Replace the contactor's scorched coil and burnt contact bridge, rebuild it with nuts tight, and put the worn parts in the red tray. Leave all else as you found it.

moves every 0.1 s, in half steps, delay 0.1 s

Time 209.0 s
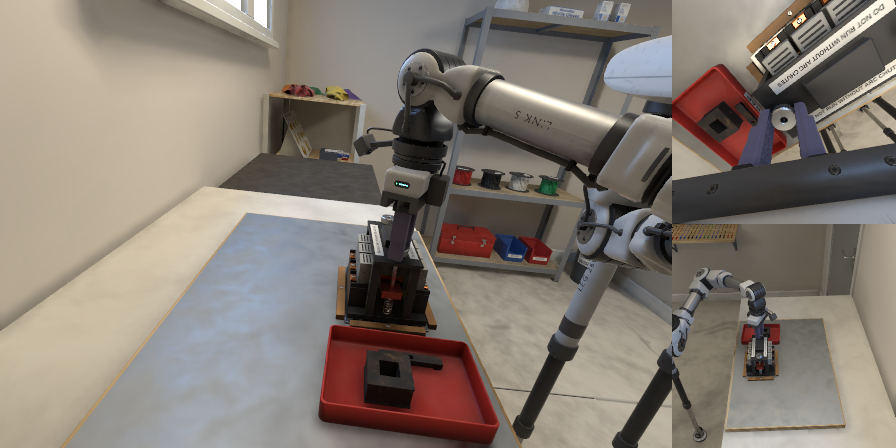C522 R531554361500600500562500579023e593516299

R499504502500618500500e498504499
R499506502500618500500e500500500
R501506503500618500500e498504499
R501506503500616500500e500500500
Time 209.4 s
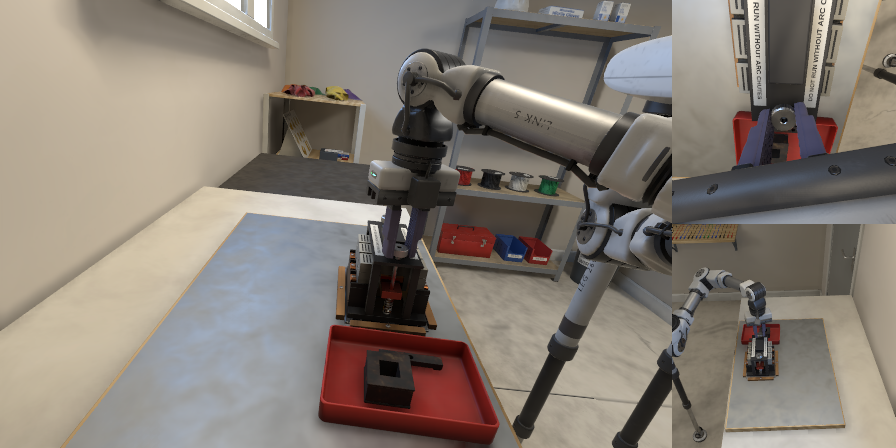C522 R531554361500600500600500504023e593516299

R501504503500618500500e500500500
R501504503500618500500e498506499
R501504503500618500500e498506499
R501504503500618500500e498506499
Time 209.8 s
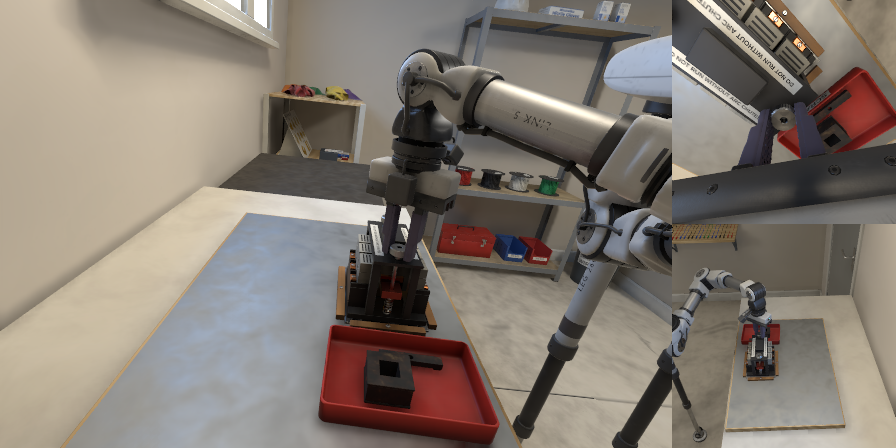C522 R531554361500600500575500434023e593516298

R501506503500618500500e500500500
R501504503500618500500e498504499
R501504503500618500500e500500500
R501506503500610500510e496510498
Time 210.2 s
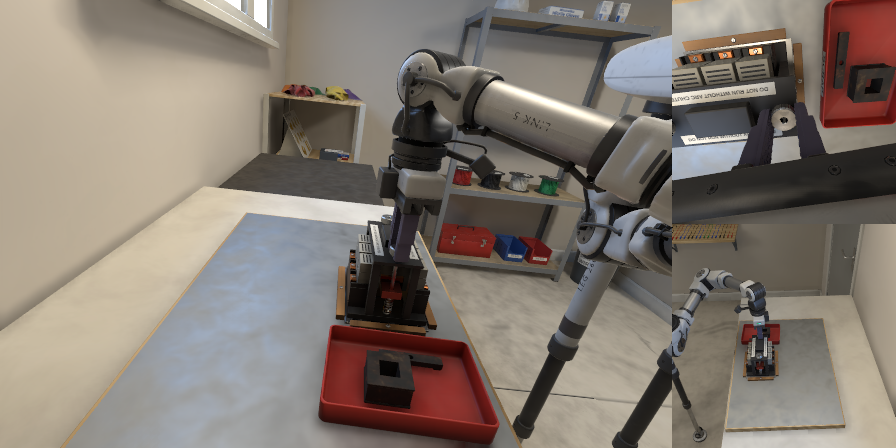C522 R531554361500600500487500401023e593516298

R501504503500570500500
hold
hold
hold
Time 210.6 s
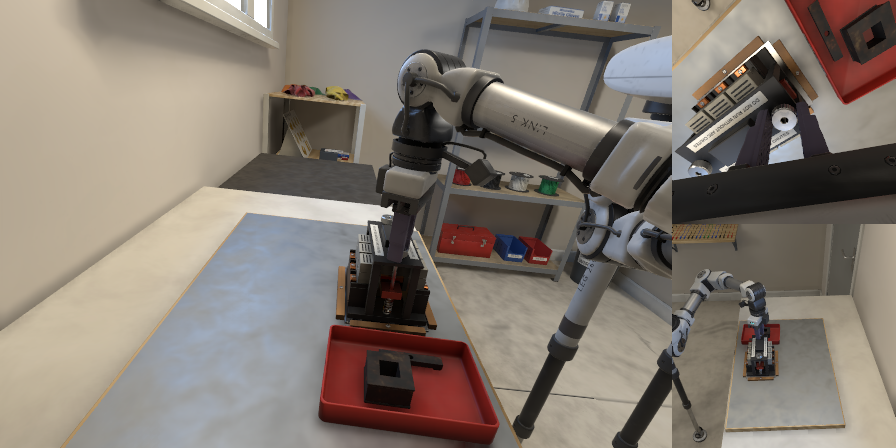C522 R531554361500600500458500409033e592518298

hold
hold
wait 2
R501500498500452500500
R500500500500402500500e521454507
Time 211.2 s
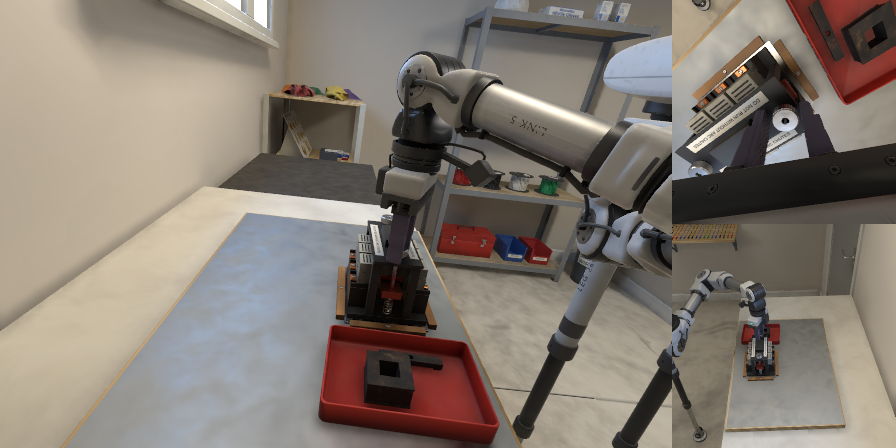C522 R531555361500600500471500404033e593516298

R500500500500382500500
R500500500500380500500
R500500500500380500500e512476507
R500500500500382500500e498506499
